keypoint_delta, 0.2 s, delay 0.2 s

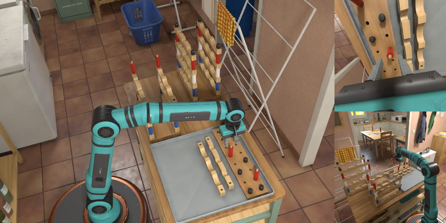R 194 1338 1080, 0 100 0, -96 0 -28, 42. Base. Camera 2300, -6 71 70, 100 8 0

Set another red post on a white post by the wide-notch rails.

R500514500499501500500501499 B500500500
